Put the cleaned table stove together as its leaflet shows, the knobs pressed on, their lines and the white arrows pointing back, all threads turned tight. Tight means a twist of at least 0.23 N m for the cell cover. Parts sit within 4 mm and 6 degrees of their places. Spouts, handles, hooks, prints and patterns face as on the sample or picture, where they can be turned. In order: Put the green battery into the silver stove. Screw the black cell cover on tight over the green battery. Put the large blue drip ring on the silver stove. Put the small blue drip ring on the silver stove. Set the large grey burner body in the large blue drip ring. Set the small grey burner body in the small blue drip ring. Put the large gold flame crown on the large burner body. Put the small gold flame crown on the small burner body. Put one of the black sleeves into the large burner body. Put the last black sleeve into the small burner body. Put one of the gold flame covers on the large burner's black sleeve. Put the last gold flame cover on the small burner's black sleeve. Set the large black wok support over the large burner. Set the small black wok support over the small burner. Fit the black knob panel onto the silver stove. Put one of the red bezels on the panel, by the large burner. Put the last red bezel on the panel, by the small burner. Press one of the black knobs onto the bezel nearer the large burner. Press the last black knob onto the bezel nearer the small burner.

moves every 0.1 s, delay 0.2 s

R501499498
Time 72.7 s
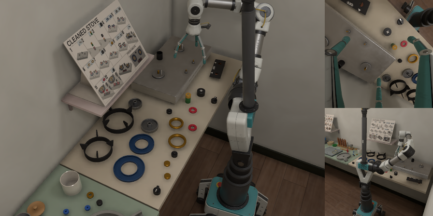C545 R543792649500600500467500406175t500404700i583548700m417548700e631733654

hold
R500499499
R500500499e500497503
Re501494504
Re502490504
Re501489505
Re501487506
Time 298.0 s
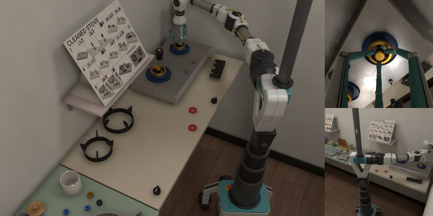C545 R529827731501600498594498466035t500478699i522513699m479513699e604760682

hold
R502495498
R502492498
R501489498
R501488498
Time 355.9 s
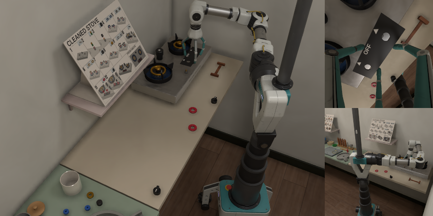C545 R548820680501600500589499454091t500447700i545526699m455526700e635761683

R502522499
hold
hold
hold
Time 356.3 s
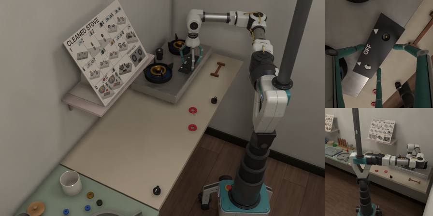C545 R546833680501600500589500454091t500447700i545526699m455526700e635762683

hold
hold
hold
R501498498
R502498498
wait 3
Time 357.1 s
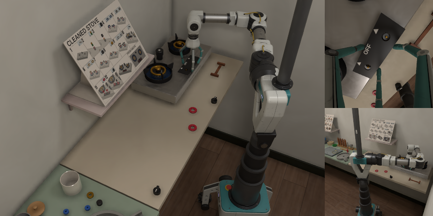C545 R546834680500600500589500454091t500447700i545526699m455526700e636762683

hold
R501500499500500501500
R502502499
R502504499
R501505499500500501500
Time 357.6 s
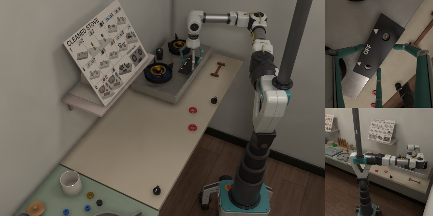C545 R547834680500600500589500454091t500447700i545526699m455526700e636762683

R501507499
R501507499
R501505498
hold
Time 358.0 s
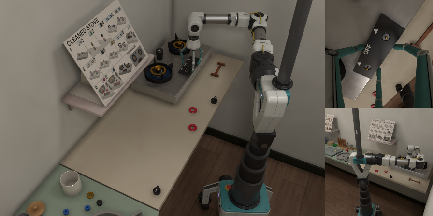C545 R547836680499600500589501454091t500447700i545526699m455526700e637762683

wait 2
Rt500507499i497495500m504495499
Rt500502500i499498500m501498500
Rt500499500i501500500m499500500
Rt500499500i501501500m499501500
Rt500499500i502501500m498501500
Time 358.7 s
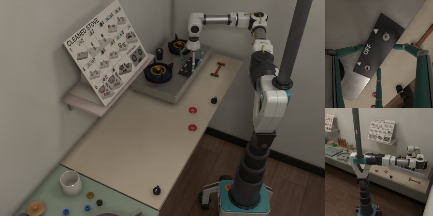C545 R547838680499600500589501454093t500446699i545526699m455526700e637762683

Rt500498500i502501500m498501500
Rt500495500i505503500m495503500
Ri505503500m495503500
hold
hold
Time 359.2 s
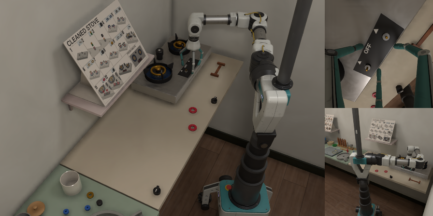C545 R547838680499600500589501454100t500443699i549528699m452528700e637762683

R501498499
R501497499
R501495499
R501492499
R501491499
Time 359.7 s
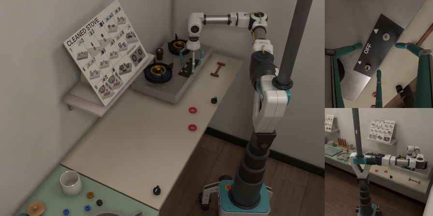C545 R547837680499600500589501454107t500440699i552530699m448530700e637762683

R501492499
hold
hold
hold
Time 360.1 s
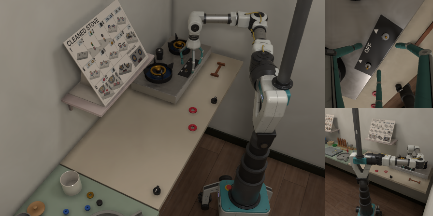C545 R547835680499600500589501454107t500440699i552530699m448530700e637761683

hold
R501490498t500506500i495497500m505497500
R501481496t500511500i490494500m509494500
R500472484t500512500i489494500m510494500
R499470469t500512500i489494500m510494500
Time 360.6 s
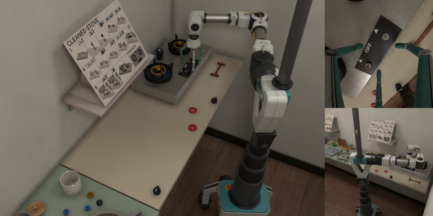C545 R547834680499600500589501454099t500444699i549528699m451528700e637761683

R499478451500499500500t500512500i489494500m510494500
R498489439t500501500i499500500m501499500
R498499431500499499500t500508499i490494499m510494499
R498505429t500503500i498499500m502499500
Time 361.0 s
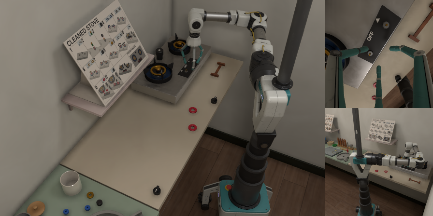C545 R546826670498600500589501454068t500460699i535520699m464520700e635761683

R498508428t500504500i497498500m504498500
R498509428499499500500t500510499i488493498m512493498
R499510428t500501500i500500501m501500500
R498510428499499500500i503502501
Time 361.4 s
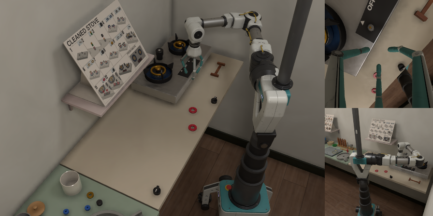C545 R545828647499600501589501455058t500464699i531518699m469518699e627761684

R498511429
R498511429500499500500e445503494
R498511429500499500500e441502490
R498511429
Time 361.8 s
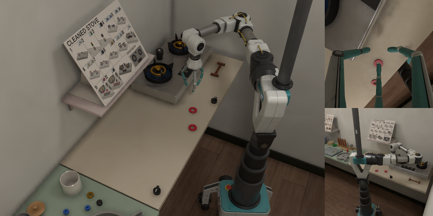C545 R544831624499600500590501455058t500465699i530518700m469518699e612762683

R499511428499499500500
R499511429
R499512429499499499500
R498513430e432509462
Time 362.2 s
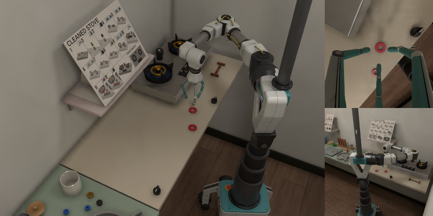C545 R544835601499600501590501457058t500465699i531518700m469518699e590763678

R498518432500498500500e436510460
R499524439
R500527456
R501527474
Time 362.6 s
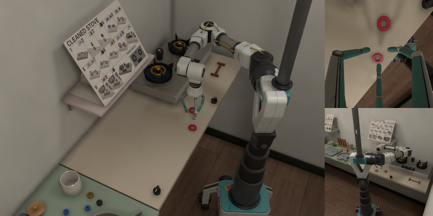C545 R543841579500600501591500458058t500465699i531518700m469518699e566766666

R501519489499500500500
hold
hold
hold
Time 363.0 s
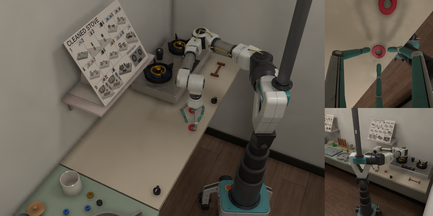C545 R543849570500600500591500458058t500465699i531518700m469518699e556771657

hold
R501506499
R501513499
R501517499
R501516499500499500500
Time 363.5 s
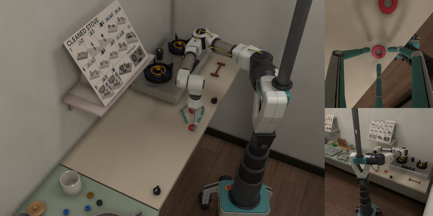C545 R542850570500600500591500458058t500465699i531518700m469518699e556772657

R501511499
hold
hold
hold
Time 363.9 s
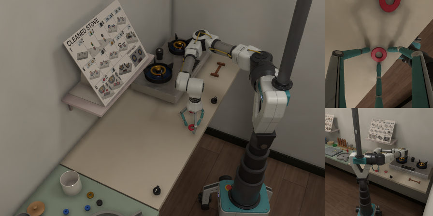C545 R542855570500600500591500459058t500465699i531518700m469518699e557774657

Rt500504500i496498500m504497500
hold
Rt500504500
Rt500504500i496498500m504498500
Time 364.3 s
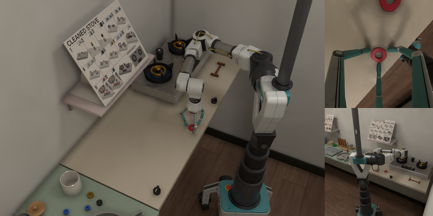C545 R542855570500600500591500459055t500467699i530517699m471517699e557775657

Rt500504500i496498500m504498500
Rt500504500i496498500m504498500
Rt500504500i496497500m504498500
Rt500499500i496497500m500500501
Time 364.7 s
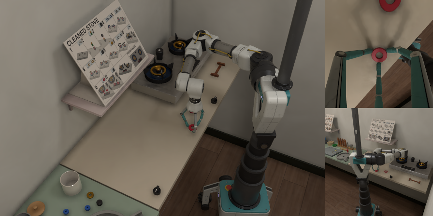C545 R543855570500600500591500459046t500472699i527516699m474515699e557775657

Rt500501500i499499500m502499500
R501501499t500503499i497498499m504498499
R501496499t500504499
R501487500m504497499
R501476508i496498499
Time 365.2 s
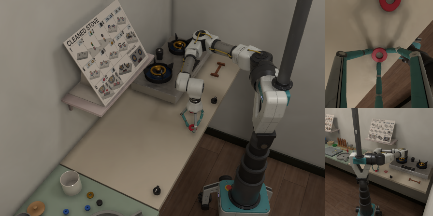C545 R542855570500600500591500459044t500473699i526515699m475515699e557775657

R500467523
R499465540e540477533
R499469554
R499474563
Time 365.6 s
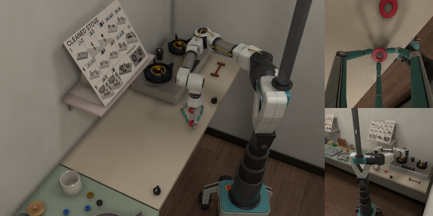C545 R542848574500600500591500459044t500474699i525515699m475514699e559772659

R499478567
R499481569
R499482569
R498482569
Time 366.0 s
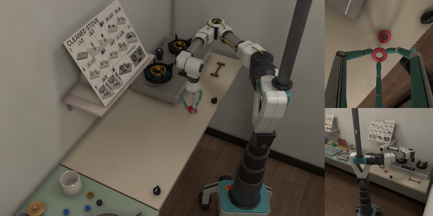C545 R541840595500600499591500459044t500474699i525515699m475514699e578766673

R498482569
R498482569
R499482569
R499482569
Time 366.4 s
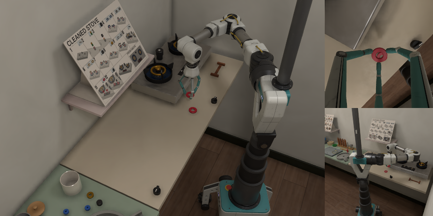C545 R540834618500600499591500459044t500474699i525515699m475514699e599763681

R499482569
R498482569
R499483569
R499489567
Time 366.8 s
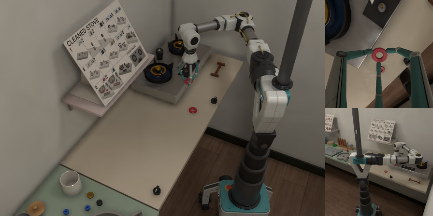C545 R539829641500600499591500459044t500474699i525515699m475514699e615762683

R499499565
R499509552
R500519533
R501520514
